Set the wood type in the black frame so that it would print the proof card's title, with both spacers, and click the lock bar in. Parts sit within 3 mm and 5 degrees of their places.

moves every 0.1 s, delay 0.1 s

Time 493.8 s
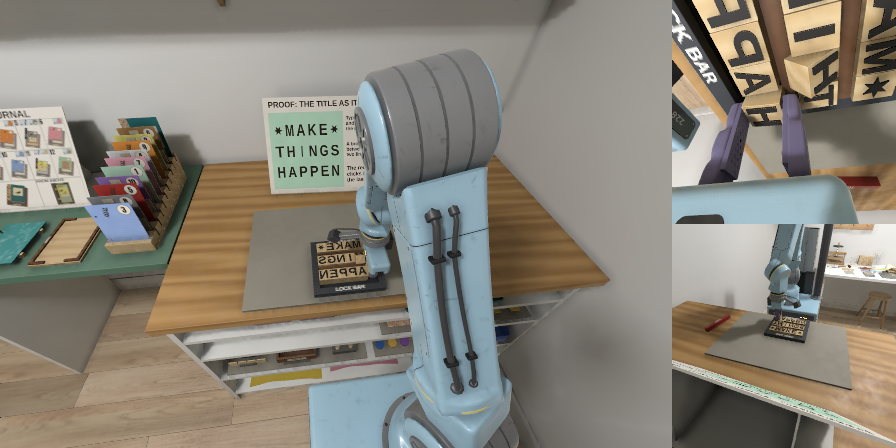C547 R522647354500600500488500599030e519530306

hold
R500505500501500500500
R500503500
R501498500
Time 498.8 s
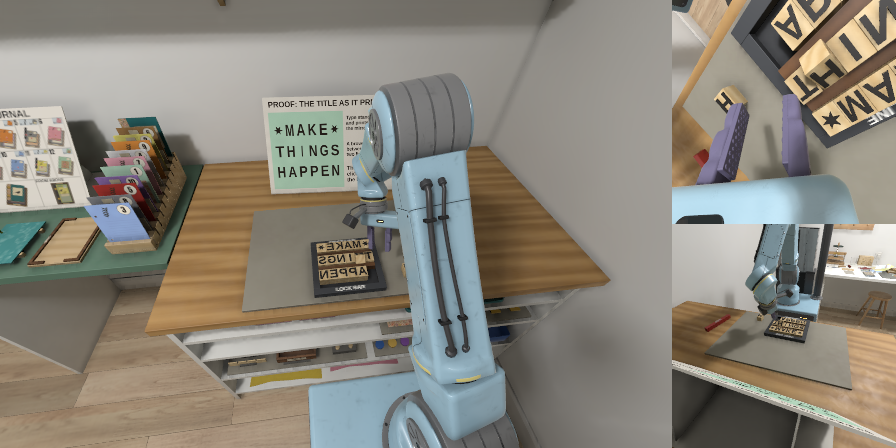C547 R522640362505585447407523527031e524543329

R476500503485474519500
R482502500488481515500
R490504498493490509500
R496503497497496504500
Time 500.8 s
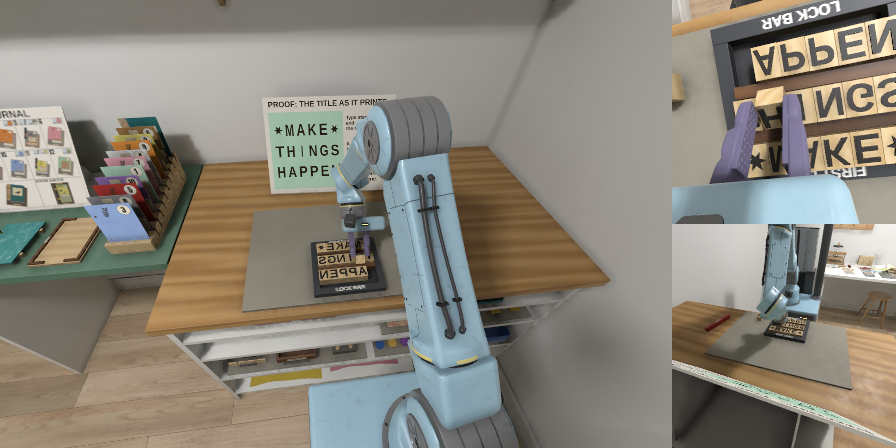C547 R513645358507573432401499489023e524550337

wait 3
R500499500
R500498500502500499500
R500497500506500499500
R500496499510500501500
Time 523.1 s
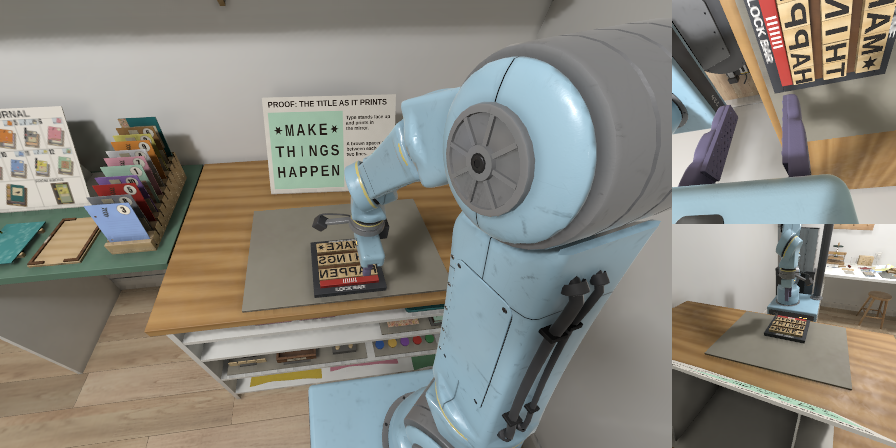C547 R517622345499600501488499599056e533520282

R505489503
hold
hold
hold
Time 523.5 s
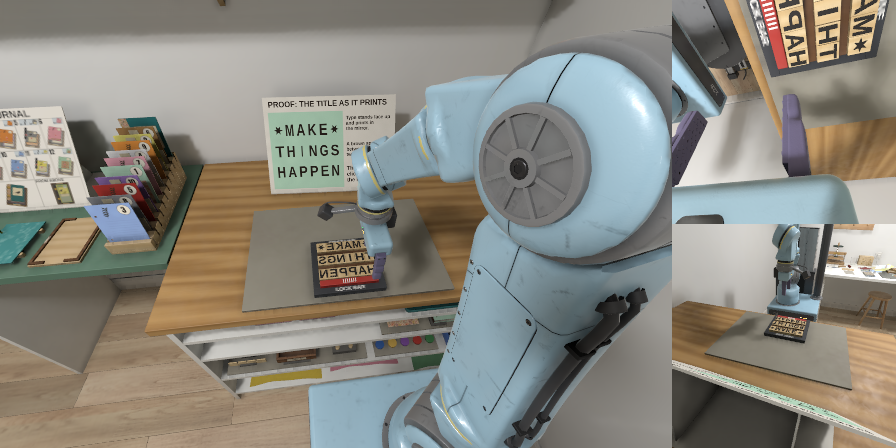C547 R519619346500600501488499599072e535520281

R500500500
hold
hold
hold
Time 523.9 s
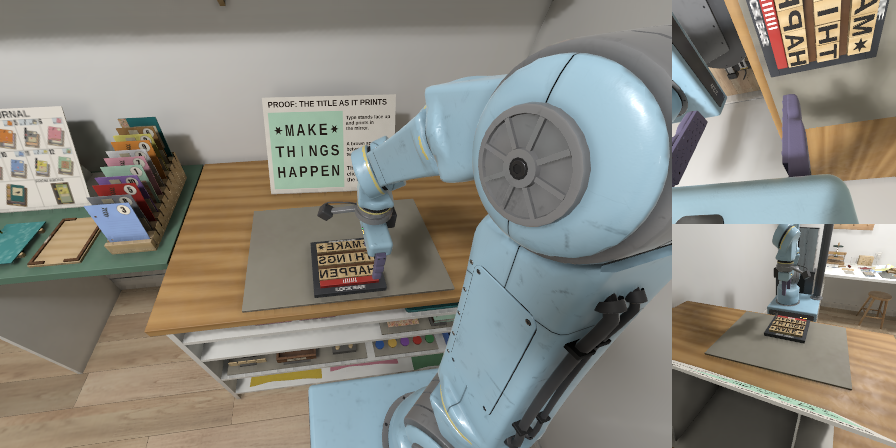C547 R519619346500600501488499599072e535520281

hold
hold
hold
hold
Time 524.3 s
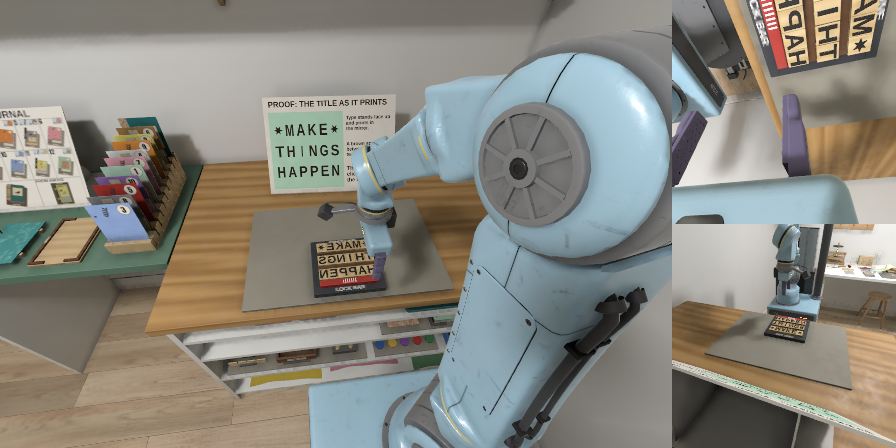C547 R519619346500600501488499599072e535520281

done
